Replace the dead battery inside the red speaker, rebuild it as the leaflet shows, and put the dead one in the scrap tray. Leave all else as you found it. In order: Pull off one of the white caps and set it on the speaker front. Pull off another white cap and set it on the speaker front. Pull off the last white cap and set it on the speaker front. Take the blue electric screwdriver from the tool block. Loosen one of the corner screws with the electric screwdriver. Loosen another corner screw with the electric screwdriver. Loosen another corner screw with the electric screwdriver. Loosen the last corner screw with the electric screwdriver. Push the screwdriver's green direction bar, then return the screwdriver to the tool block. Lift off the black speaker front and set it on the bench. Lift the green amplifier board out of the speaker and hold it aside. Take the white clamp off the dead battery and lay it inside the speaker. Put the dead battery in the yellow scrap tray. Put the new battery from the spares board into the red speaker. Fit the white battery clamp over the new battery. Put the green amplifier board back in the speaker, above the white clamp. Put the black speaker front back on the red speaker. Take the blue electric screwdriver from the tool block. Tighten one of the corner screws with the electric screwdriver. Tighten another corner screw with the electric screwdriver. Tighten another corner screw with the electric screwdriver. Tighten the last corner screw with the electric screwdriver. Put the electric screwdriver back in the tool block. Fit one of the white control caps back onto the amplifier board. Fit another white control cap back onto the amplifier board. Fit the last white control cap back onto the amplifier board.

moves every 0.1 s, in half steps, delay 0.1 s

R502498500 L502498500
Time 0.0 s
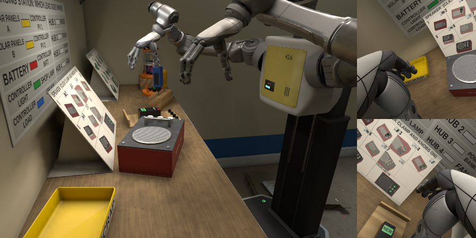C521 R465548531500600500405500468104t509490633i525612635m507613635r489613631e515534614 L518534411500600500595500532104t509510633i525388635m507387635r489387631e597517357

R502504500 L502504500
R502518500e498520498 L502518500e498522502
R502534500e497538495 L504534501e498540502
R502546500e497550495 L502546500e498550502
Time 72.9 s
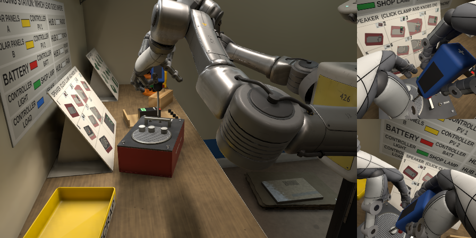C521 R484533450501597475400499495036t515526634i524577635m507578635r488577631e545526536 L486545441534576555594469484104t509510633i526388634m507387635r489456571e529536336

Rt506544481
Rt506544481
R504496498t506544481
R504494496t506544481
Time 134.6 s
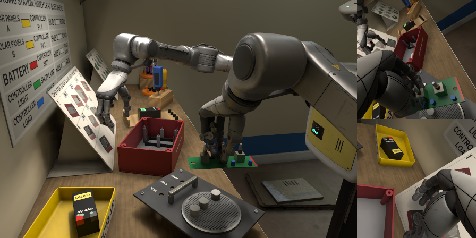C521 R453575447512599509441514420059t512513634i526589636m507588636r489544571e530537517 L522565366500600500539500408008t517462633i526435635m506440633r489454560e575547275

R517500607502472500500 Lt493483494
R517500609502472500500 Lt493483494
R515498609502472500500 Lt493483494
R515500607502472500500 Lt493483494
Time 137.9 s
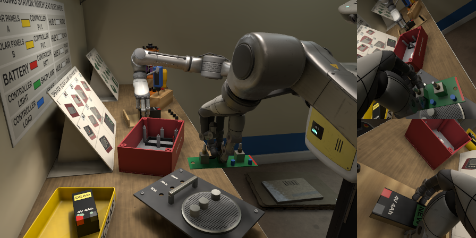C521 R463600532497598517516517403059t512513634i526588636m506588636r489544571e542549536 L522565366500600500539500408009t517462633i526435635m507439634r489454560e575547275

Ri500495500m500495500 Lt494483494
Rt501505500i500495500m500495500 Lt494483494
Rt501504500i500494500m500495500 Lt494483494
Rt501504500i500494500m500495500 Lt494483494
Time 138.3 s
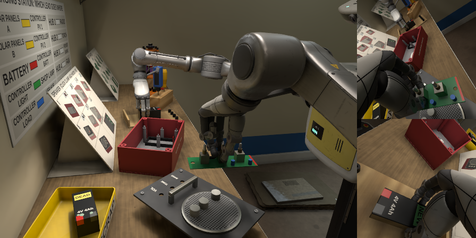C521 R463600532497598517516517403048t513518634i526582636m506582636r489544571e542549536 L522565366500600500539500408009t517462633i526435635m507439634r489454560e575547275

Rt500499500i500494500m500500499 Lt494483494
Ri500494500 Lt494483494
Rt500506499i500497499m500496499 Lt494483494
Rt502524495i499489497m500487497r500500498 Lt494483494
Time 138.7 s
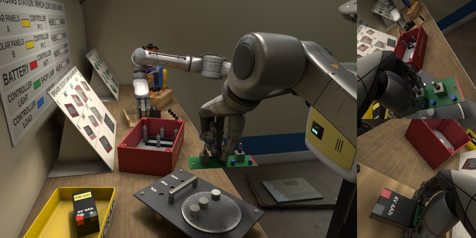C521 R463600532497598517516517403046t513517634i526577636m507582635r489544571e542549536 L522565366500600500539500408009t517462633i526435635m507439634r489454560e575547275

Rt504540488i498481494m500480494r500500497 Lt494483494
Rt505545484i497477493m499478492r500500497 Lt494483494
Rt505544484r500500497 Lt494483494
Rt505544484i497477493m499477492r500500497 Lt494483493
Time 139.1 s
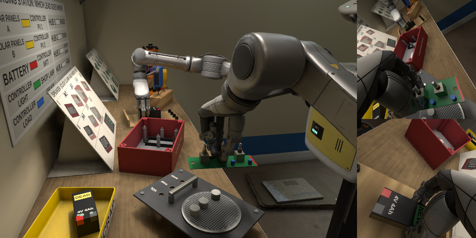C521 R463601532497599517516517403042t514520634i526577635m507580635r489544567e542549536 L522565366500600500539500408009t517462633i526435635m507439634r489454560e574547275

Rt505544484r500500497 Lt494483493
Rt505544484r500501497 Lt494483494
Rt505544484r500501497 Lt494483494
Rt505544484r500501497 Lt494483494
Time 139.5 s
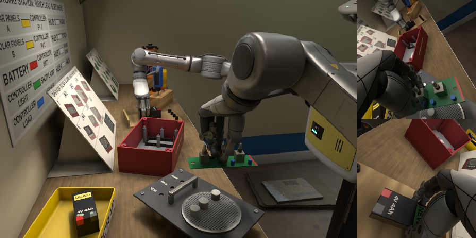C521 R463601532497599517516517403042t514520634i526576635m507580635r489545563e542549536 L522565366500600500539500408009t517462633i526435635m507439634r489454560e575547275

Rt505544484 Lt494483494
Rt505544484r500501498 Lt494483494
R504496500t505544484 Lt494483494
Rt504544484r500501499 Lt494483494
Rt504544484 Lt494483494
Rt504544484 Lt494483494
Rt504544484 Lt494483494
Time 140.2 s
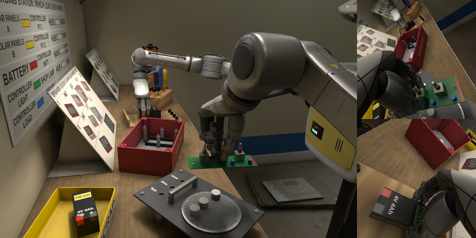C521 R463600533497599517516517403042t514520634i526577635m507580635r489546560e542549536 L522565366500600500539500408009t517462633i526435635m507439634r489454560e575547275

R504494498t504544484 Lt494483494
R504486498t504544484 Lt494483494
R504480498t504544484 Lt494483494
R504476498t504544484 Lt494483494
R504470498t504544484 Lt494483494
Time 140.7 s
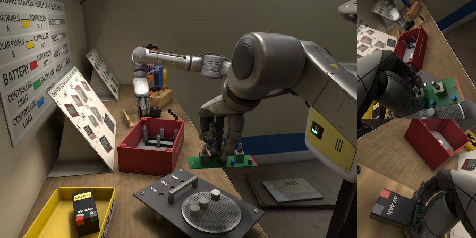C521 R463598533497599517516517403042t514520634i526577635m507580635r489546560e542548536 L521565366500600500539500408009t517462633i526435635m507439634r489454560e575547275

R504452498t504544484 Lt494483494
R504432498t504544484 Lt494483494
R504414496t504544484e482456477 Lt494483494
R507406487500502498500t504544484e490450479 Lt494483494
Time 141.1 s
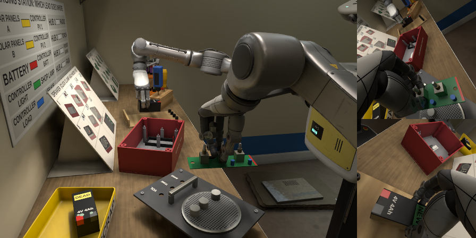C521 R463586533497599517516517403042t514520634i526577635m507580635r489546560e541541535 L521565366500600500539500408009t517462633i526435635m507439634r489454560e575547275

R513414467500508498500t504544484e502460496 Lt494483494
R517434440500512498500t504544484e517478513 Lt494483493
R524466418500518498500t504544484e522496524 Lt494483493
R526488404498522498500t504544484e524506526 Lt494483494
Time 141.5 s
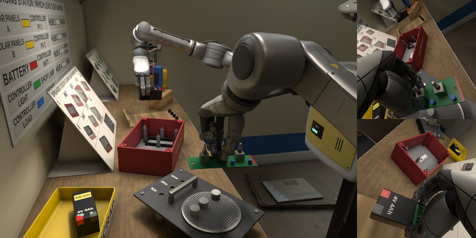C521 R466572521499599517507517402042t514520634i526577635m507580635r489546560e545535539 L522564366500600500539500408009t517462633i526435635m507439634r489454560e575547275

R530500399498524498500t504544484e520512522 Lt494483494
R528496397496524498500t504544484e515504515 Lt494483494
R530496399496524498500t504544484 Lt494483494
R530496399496524498500t504544484 Lt494483494
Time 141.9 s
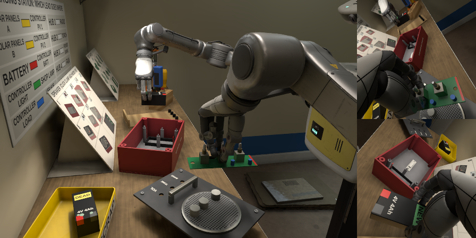C521 R472573500503599516490516402042t514520634i526577635m507580635r489546560e550536544 L522565366500600500539500408009t517462633i526435635m507439634r489454560e574547275

R528496399496524500500t504544484m499476491 Lt494483494
R526498400496522500500t504544484 Lt494483494
R526498402496522498500t504544484e489498489 Lt494483494
R525502412496520498500t504544484e489500489 Lt494483494
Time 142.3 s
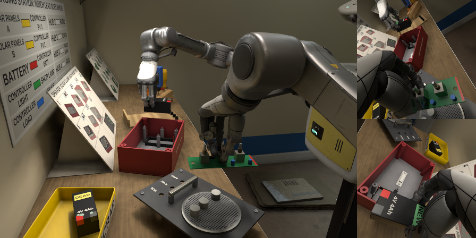C521 R477573479506599514474515405042t514520634i526577635m507580635r489546560e549536543 L521565366500600500539500408009t517462633i526435635m507439634r489454560e574547275

R519510436496514500500t504544484e489508491 Lt494483494
R513514463498508500500t504544484e491510493 Lt494483494
Rt504544484e494506494 Lt494483494
Rt504544484 Lt494483494
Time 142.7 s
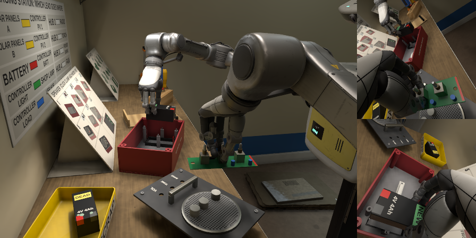C521 R480575469507599513467514407042t514520634i526576635m507580635r489546560e548537543 L521565366500600500539500408009t517462633i526435635m507439634r489454560e574547275

Rt504544484 Lt494483494
Rt504544484 Lt494483494
R502498498t504544484 Lt494483494
R500504498502502504500t504544484 Lt494483494
R500514498502502506500t504544484 Lt494483494
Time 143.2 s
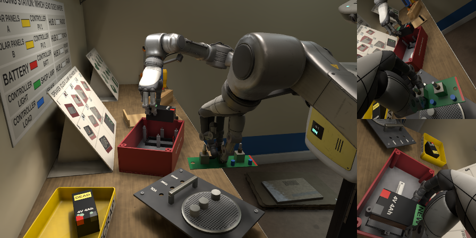C521 R479576469506599512467514407042t514520634i526576635m508580635r489546560e548538543 L522565366500600500539500408009t517462633i526435635m507439634r489454560e575547275

R502532500502502504500t504544484 Lt494483494
R502548500t504544484 Lt494483494
R502556500t504544484 Lt494483494
R502554500t504544484 Lt494483494
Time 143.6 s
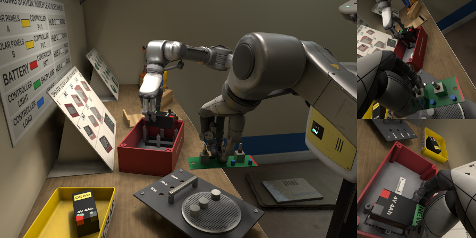C521 R479586469504599514465515407042t514520634i526576635m508580635r489546560e549542544 L521565366500600500539500408009t517462633i526435635m507439634r489454560e575547275

R502548500t504544484e502520502 Lt494483494
R504534500t504544484 Lt494483493
R504514500t504544484 Lt494483493
Rt504544484 Lt494483494
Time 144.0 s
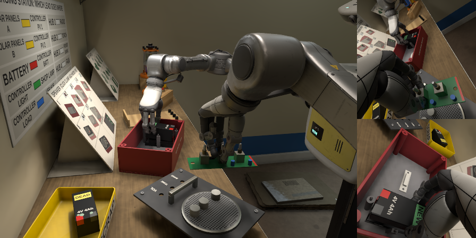C521 R479595469504599514465515407042t514520634i526576635m508580635r489546560e549545544 L521565366500600500539500408009t517462633i526435635m507439634r489454560e574548275

Rt504544484 Lt494483494
Rt504544484 Lt494483494
R502496500t504544484 Lt494483494
R502502502t504544484 Lt494483494
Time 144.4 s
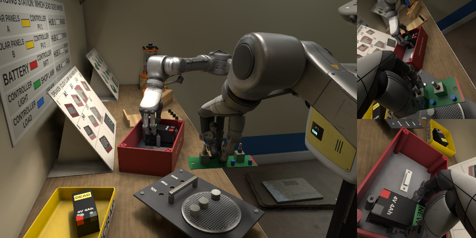C521 R479595469504599514465514407042t514520634i526576635m508580635r489546560e549545544 L522565366500600500539500408009t517462633i526435635m507439634r489454560e574548275

R502508502500500502500t504544484 Lt494483494
R502510500t504544484 Lt494483494
R504508500t504544484i497478493 Lt494483494
R506502500t504544484 Lt494483494
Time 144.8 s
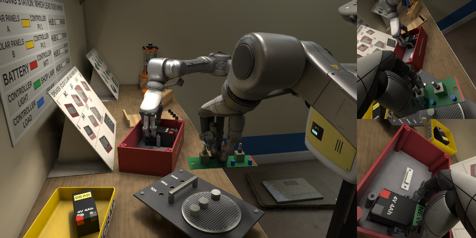C521 R479598469503599514465514407042t514520634i526577635m508580635r489546560e550547545 L521565366500600500539500408009t517462633i526435635m507439634r489454560e574548275

R506500500500500498500t504544484 Lt494483494
R504502500500500494500t504544484 Lt494483494
R502508500499500490500t504544484 Lt494483494
R498510500497500488500t504544484 Lt494483494
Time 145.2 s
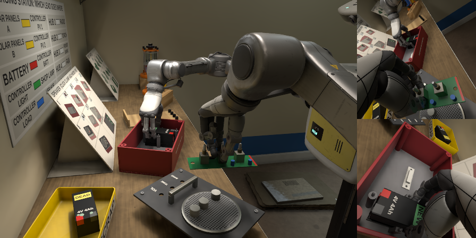C521 R479600470508599514466515407042t514520634i526577635m507580635r489546560e549548544 L522565366500600500539500408009t517462633i526435635m507439634r489454560e574548275

R498510500497500488500t504544484 Lt494483494
R498506500t504544484 Lt494483494
Rt504544484 Lt494483494
R502498500t504544484 Lt494483494
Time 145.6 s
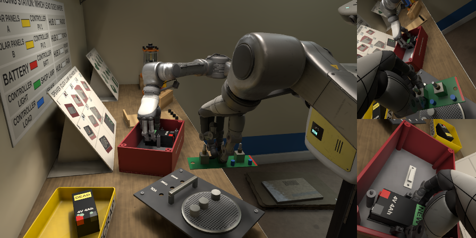C521 R479601470511599513467516407042t514520634i526576635m507580635r489546560e547549542 L522565366500600500539500408009t517462633i526435635m507439634r489454560e574548275

Rt504544484 Lt494483494
Rt504544484 Lt494483494
Rt504544484 Lt494483494
R502502500t502528493i498486497m499485495 Lt494483494
R502500500t500505500i500498500m500497500 Lt494483494
Rt500499500i500501500m500501500 Lt494483494
R502498500 Lt494483494
R502488500i500501500m500501500 Lt494483493
R502466500t500500499i500501500m500501500 Lt494483493
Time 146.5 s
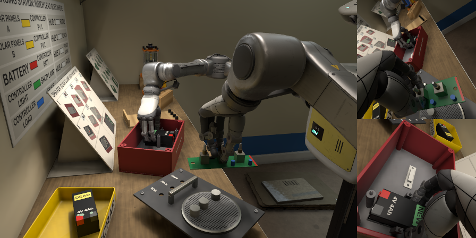C521 R479601469512599513467516407046t513517634i526578636m507581635r489546560e547549542 L522565366500600500539500408009t517462633i526435635m507439634r489454560e574548275

R502444496500502500500t499496500i500506500m500505500r500499501 Lt494483494
R503434488500506502500t499496500r500498505 Lt494483494
R503444484500514504500t500500501i499502500m500501500r500499506 Lt494483494
R503466482498524504500t501503500r500499506 Lt495483494
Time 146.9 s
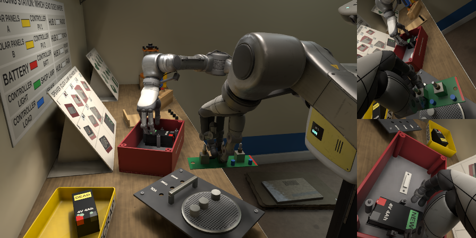C521 R479590468511599512463515408054t513515634i526584636m508586635r489545563e547544542 L522565366500600500539500408009t517462633i526435635m507439634r489454560e574548275

R503486482496532506500t501504500i499497500m499498500r500499507e506486506 Lt495483494
R505494482499536508500i500498500e509492509 Lt495483494
R504496480499536508500t501512498i500494499m499495499r500500501e507498507 Lt495483494
R504500478497534508500t500502500i500498500m500498500r500500501 Lt495483494
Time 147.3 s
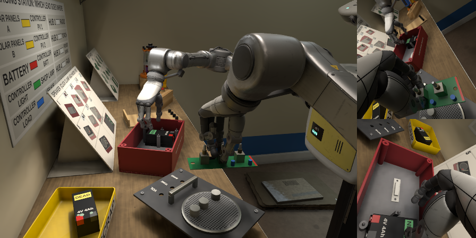C521 R479587463509599509442512420047t513519634i525581636m507584635r489544571e549541543 L521564366500600500539500408009t517462633i526435635m507439634r489454560e575547275

R504504476497534508500t500502500i500498500m500496500 Lt495483494
R504500476497536508500t500502500i500498500m500498500r500500501 Lt495483494
R506502475498536506500t500499500i500499500m500500501 Lt495483494
R506502475498534506500t500501500i500499500m500498500 Lt495483494
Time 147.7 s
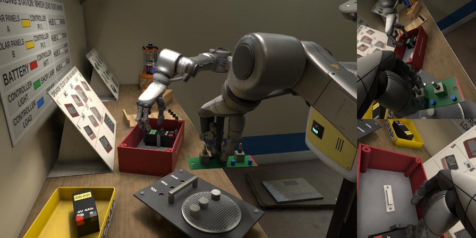C521 R479587458505600505422507438038t514524634i525577635m506580635r489544572e548543543 L522565366500600500539500408009t517462633i526435635m507439634r489454560e575547275

R504500474499534508500t500502501i500498500m500495500 Lt495483494
R504500474497536508500t500504499m500497499r500500499 Lt495483494
R504502474497536508500t501515497i499492498m500493498r500500497 Lt495483494
R504502474499534508500t500501500i500498500m500499500r500499500 Lt495483494
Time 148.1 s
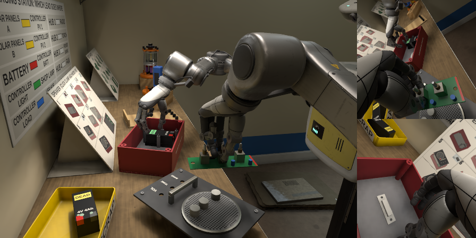C521 R479588453501600502408502460032t515527633i525575635m506576635r489544571e545546540 L522565366500600500539500408009t517462633i526435635m507439634r489454560e575547275

R504500476499534508500t500500501i500499500m500497501r500500501 Lt495483494
R504500476499536508500t499503500i500498500m500498500r500500501e473512466 Lt495483494
R504502476499536508500t500497501i500501501m500501501e471508462 Lt495483494
R504506478499534508500t500500501i501499501m500498501 Lt495483494
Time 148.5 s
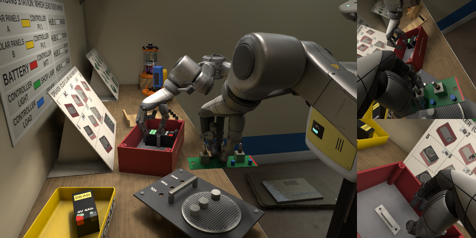C521 R479589446495600501401495489024t516532633i525571635m506572635r489543571e539549533 L522565366500600500539500408009t517462633i526435635m507439634r489454560e574547275

R504512480498532506500t500505499i500498499m500497499 Lt495483494
R504524480498528504500t500500501i500499500m500499500 Lt495483494
R505536484500520504500t500501500i500499500m500499500 Lt495483494
R503546492t501510497i500495499m500495498r500500498 Lt495483494
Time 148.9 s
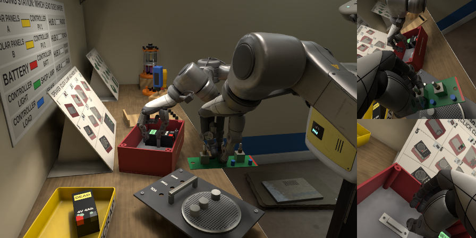C521 R480594442491600501401491510023t515532634i525570635m507571635r489543571e535554526 L522565366500600500539500408009t517462633i526435635m507439634r489454560e574547275

R502540498t500500499i500499500m500499500r500500501 Lt495483494
R502522500t499497501r500500501 Lt495483494
Lt495483494
Lt495483494
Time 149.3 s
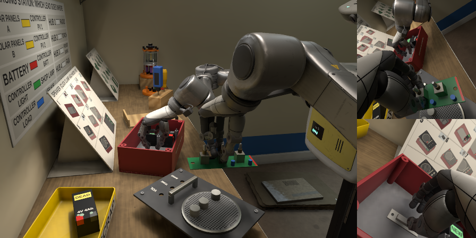C521 R480599442491600501401491510020t516533634i525569635m507570635r489543571e535557525 L522565366500600500539500408009t517462633i526435635m507439634r489454560e574547275

R502498502 Lt495483494
Lt495483494
Lt495483494
R500498504 Lt495483494
Lt495483494
Lt495483494
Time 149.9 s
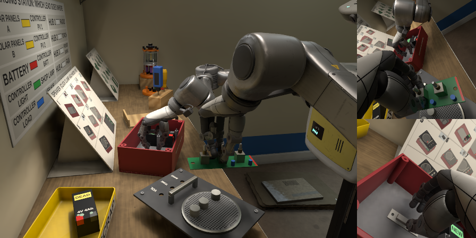C521 R480599442491600501401491510022t515532634i525569635m507570635r489543571e535557525 L522565366500600500539500408009t517462633i526435635m507439634r489454560e574547275

R502500502 Lt495483494
Lt495483494
Rt500502500i500499500m500499500 Lt495483494
R502502502500502500500i501500500m501500500 Lt495483494
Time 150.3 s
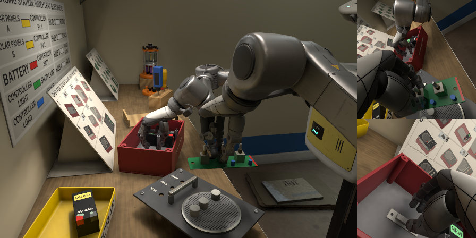C521 R480600442491600501401491510021t515532634i525569635m507570635r489543571e535558525 L522565366500600500539500408009t517462633i526435635m507439634r489454560e574547275

R504510502498504500500t501506498i500498499m500498499r500500499 Lt495483494
R506524500498504500500t500501500i500498500m500498500r500501500 Lt495483494
R504536500t500503499m500499500r500501500e500518494 Lt495483494
R502532502t500506498i499497499m500498499r500500498 Lt495483494
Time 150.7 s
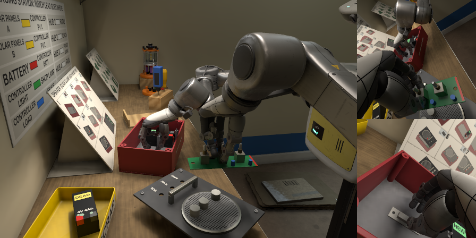C521 R480604442491600501401491512016t516536634i526567635m507568635r489544571e535560525 L522565366500600500539500408009t517462633i526435635m507439634r489454560e574547275

R502520502t500499500i500500501m500500501r500499500 Lt495483494
R502508502500500500500t499498500i500500501m500500501 Lt495483494
R502504502t500502499i500498499m500498499r500500499 Lt495483494
Rt500504499r500500497 Lt495483494
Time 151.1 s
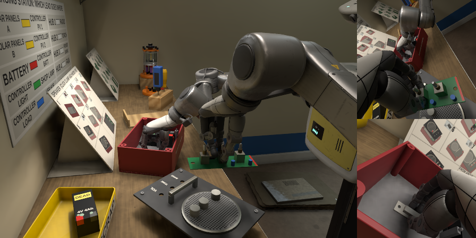C521 R480607442491600501401491513014t516537633i525566636m507567635r489543571e535562525 L522565366500600500539500408009t517462633i526435635m507439634r489454560e574547275

R502502500t500504500i500497499r500500497 Lt495483494
Rt500504500m500498500r500500497 Lt495483494
Rt500505499r500500497 Lt495483494
Rt500507498i499496499m500496499r500501497 Lt495483494
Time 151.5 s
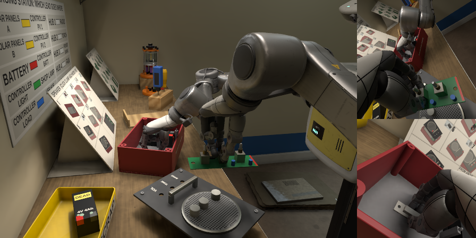C521 R480607442491600501401491513011t517539633i526565635m507566635r489543567e535562525 L522565366500600500539500408009t517462633i526435635m507439634r489454560e574547275

Rt500508498i499495499r500501497 Lt495483494
Rt500509497m499495498 Lt495483494
Rt500509497i499495498r500501498 Lt495483494
Rt500509497m500494498r500501498 Lt495483494
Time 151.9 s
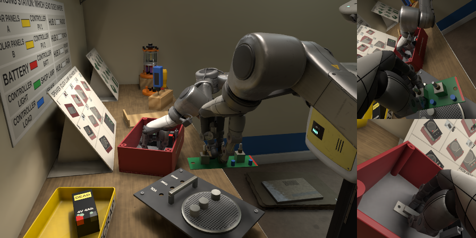C521 R480607442491600501401491513009t517540633i525564635m506566635r489545562e535562525 L522565366500600500539500408009t517462633i526435635m507439634r489454560e574547275

R502500502t500509497r500501498 Lt495483494
R502484502t500509497r500501498 Lt495483494
R502462500t500509498r500501499 Lt495483494
R502434500t500509498 Lt495483494
R502418504t500509497 Lt495483494
